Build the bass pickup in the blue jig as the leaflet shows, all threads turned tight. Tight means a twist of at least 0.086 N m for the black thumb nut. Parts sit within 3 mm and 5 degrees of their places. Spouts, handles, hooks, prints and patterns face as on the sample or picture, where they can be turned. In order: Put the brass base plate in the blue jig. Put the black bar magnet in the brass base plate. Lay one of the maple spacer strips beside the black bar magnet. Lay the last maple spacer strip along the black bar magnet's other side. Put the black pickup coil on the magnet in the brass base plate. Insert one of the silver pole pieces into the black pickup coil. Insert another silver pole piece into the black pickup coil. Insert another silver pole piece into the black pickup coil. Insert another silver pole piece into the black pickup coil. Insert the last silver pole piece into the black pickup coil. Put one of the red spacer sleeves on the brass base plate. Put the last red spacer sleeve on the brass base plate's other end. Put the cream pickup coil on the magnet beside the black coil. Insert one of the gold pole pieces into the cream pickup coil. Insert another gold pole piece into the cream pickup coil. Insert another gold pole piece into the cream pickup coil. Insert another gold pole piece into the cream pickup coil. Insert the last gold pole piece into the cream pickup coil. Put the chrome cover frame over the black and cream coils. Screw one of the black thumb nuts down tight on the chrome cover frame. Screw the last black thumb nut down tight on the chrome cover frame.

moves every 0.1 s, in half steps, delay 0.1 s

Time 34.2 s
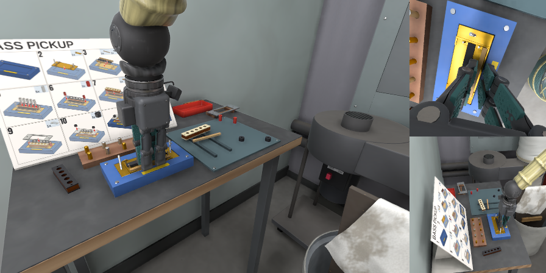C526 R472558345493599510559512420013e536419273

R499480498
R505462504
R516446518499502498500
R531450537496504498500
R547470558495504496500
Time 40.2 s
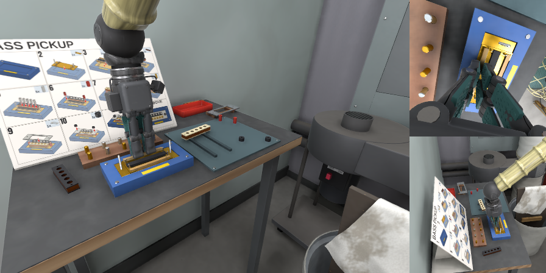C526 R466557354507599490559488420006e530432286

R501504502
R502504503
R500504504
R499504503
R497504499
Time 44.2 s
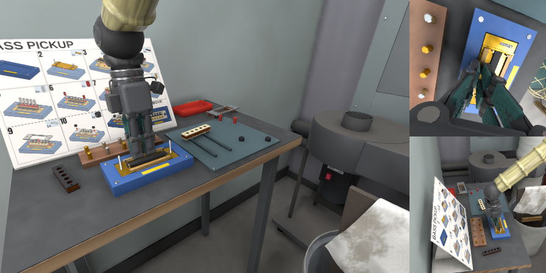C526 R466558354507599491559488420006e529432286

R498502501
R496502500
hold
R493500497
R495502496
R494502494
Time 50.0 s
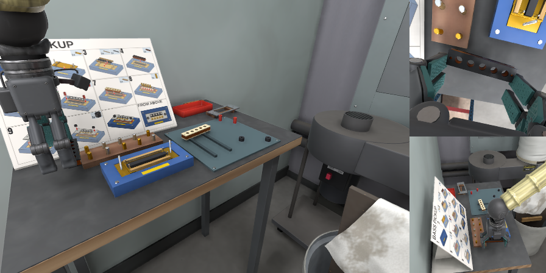C526 R432550339499600500547500412097e513437270

R565488535500584500500e501484476
R565496535500582500500e495492477
R565498535502582499500
R565498535502582499500
R564500533500582500500
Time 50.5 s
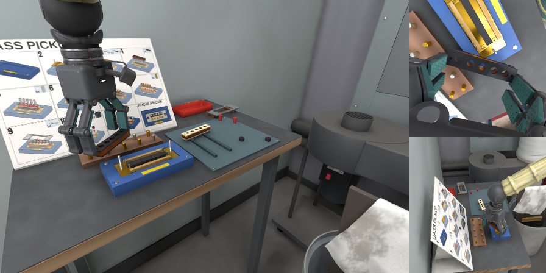C526 R450548349499600500469500405097e513432263

R562506534500580500500
R555510531499572498500e484512489
R535518518499546498500
R516526506502520499500
R505518504
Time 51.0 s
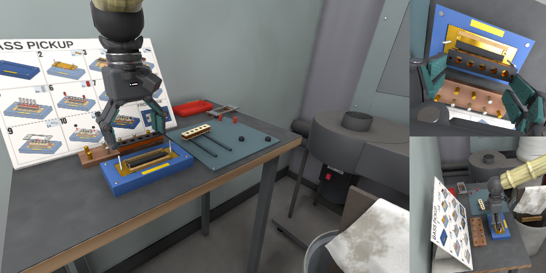C526 R463551356500600500420500439097e511434261

R500506500500500500500
hold
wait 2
R501500502
R504502502
R503506501
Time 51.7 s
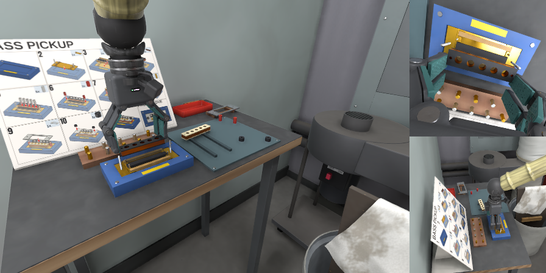C526 R464553356500600500420500440097e510435262

R502510499
R500510500
R500510500
R500510500
R501508497
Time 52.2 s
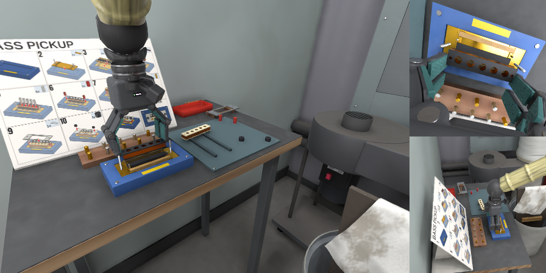C526 R464556357500600500420500440097e510436263

R501508497
R500508500
R500510500
R500506500
R500502500
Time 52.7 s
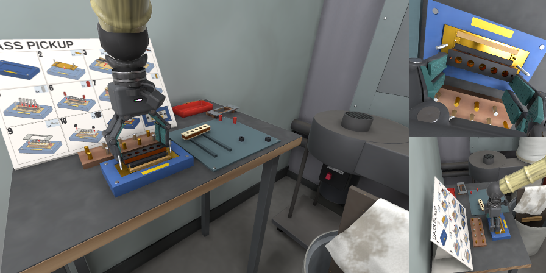C526 R464559357500600500420500440097e509437264

hold
hold
R500502500500500500510
R500502500500500500506
hold
hold
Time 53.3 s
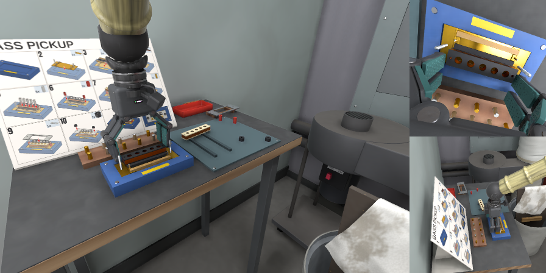C526 R464559357500600500420500440103e509437264

R499490498
R497474499
R481462507
R452462521
R427474535500500500460e475540521
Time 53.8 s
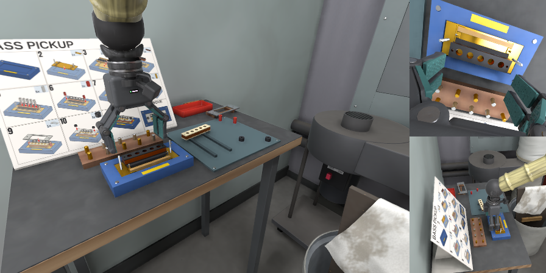C526 R461553358500600500420500440103e510436263

R415490542500500500460e467556530
R412500540500500500460
R414504540500500500460
R429510534501500502460
R453516523
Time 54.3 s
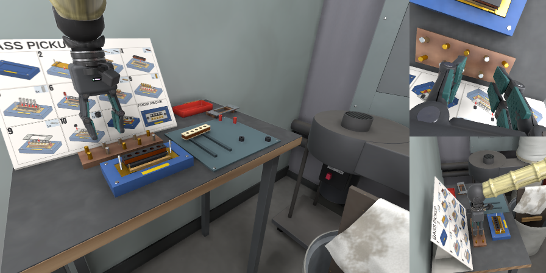C526 R439551369501600499420500440045e502451273

R476514511
R490506504
hold
hold
hold
R503510501500500500492
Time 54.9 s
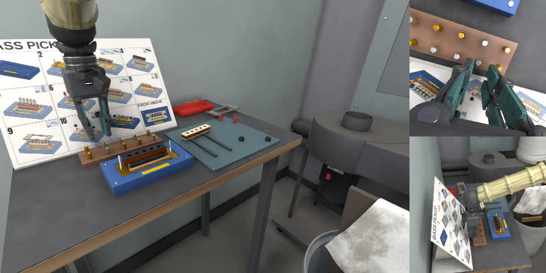C526 R434554372500600500420500441024e500458277

R506520501
R504524502
R501520502
R500512500
hold
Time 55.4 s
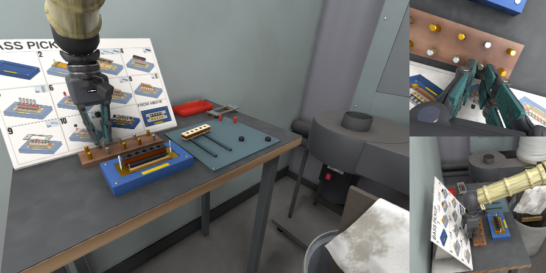C526 R435558372500600500420500441016e500460278

hold
R500500500500500500484
hold
hold
hold
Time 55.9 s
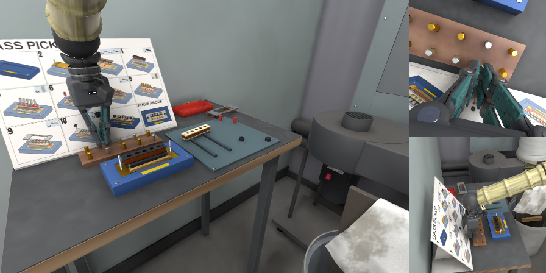C526 R435559372500600500420500441008e500460279

R501490497
R501472497
R511450488e508470479
R530436473e515446460
R549442454e521428444
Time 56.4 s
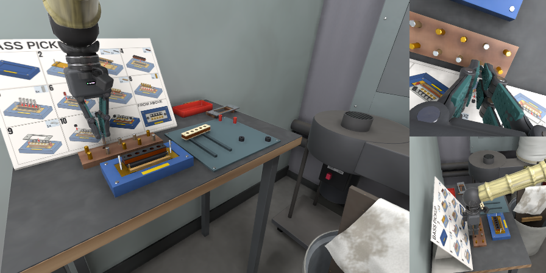C526 R436552371500600500420500440008e501456276

R566464439
R574488434
R575500435e543428456
R563508443e541442471
R544514460e523468480
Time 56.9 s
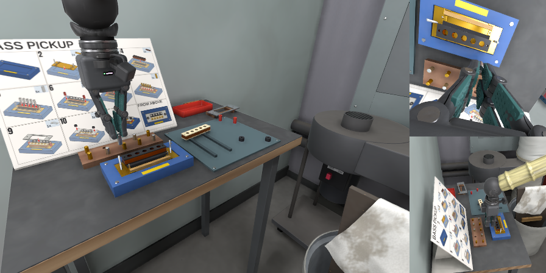C526 R454545354499600500420500440008e509436261

R522516479e508488490
hold
hold
hold
hold
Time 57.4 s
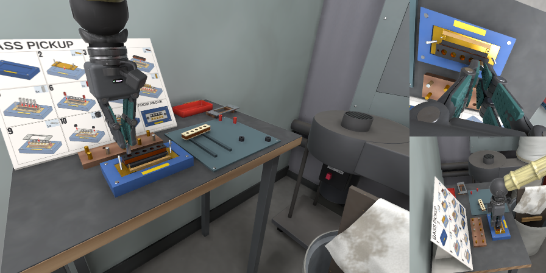C526 R458548350500600500420500440008e512431258

hold
R500502500
R500506500
R500510500
R500510500
R500510500
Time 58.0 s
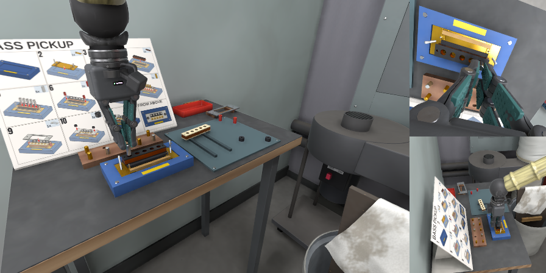C526 R458549350500600500420500440008e512432259

R500510500
R500510500
R500508500
hold
hold
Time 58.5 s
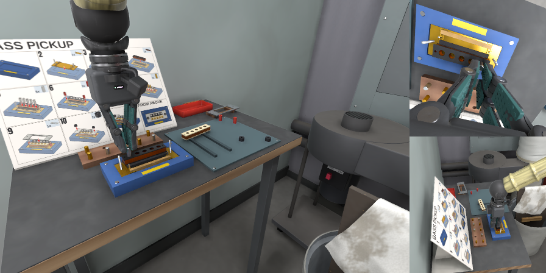C526 R458551350500600500420500440008e511432259

R500500500
hold
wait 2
R500500500500500500510
R500500500500500500506
hold
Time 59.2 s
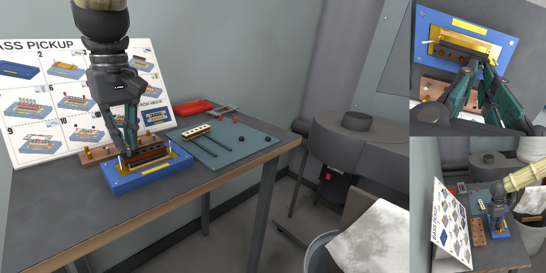C526 R458551350500600500420500440018e511432259

hold
R500496500503500501500
R501486497507500503500
R501482497508500505500
R501486497
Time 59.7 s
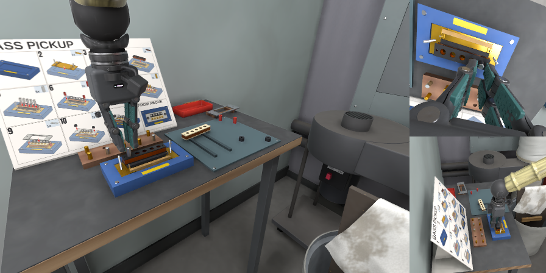C526 R458549350498600503420500440014e512431258

hold
hold
R500500500500500500486
hold
hold
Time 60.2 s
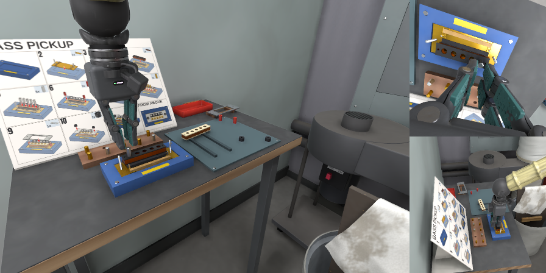C526 R458548350498600504420500440006e512430257

hold
R502502499
R502508499
R499512498
R499514498
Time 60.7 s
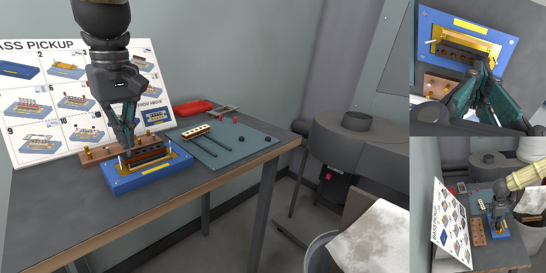C526 R459549350498600504420500440000e512430257

R500516500
R500520500
R498520501
hold
hold
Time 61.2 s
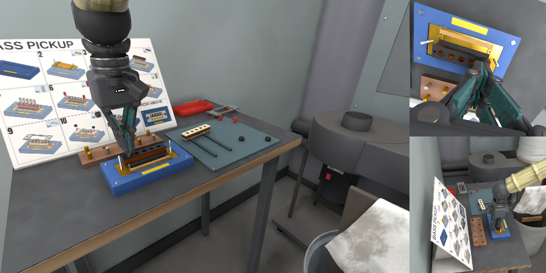C526 R458552350498600503420500440000e512431258

R500508500
hold
R500510500
R500512500
R500516500
R500518500
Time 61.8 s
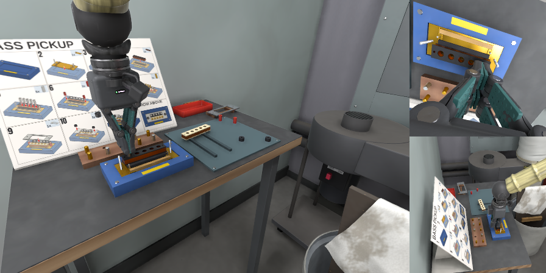C526 R459552350498600504420500440000e511432258

R500520500
R500520500
R500518500
hold
hold
R499500498
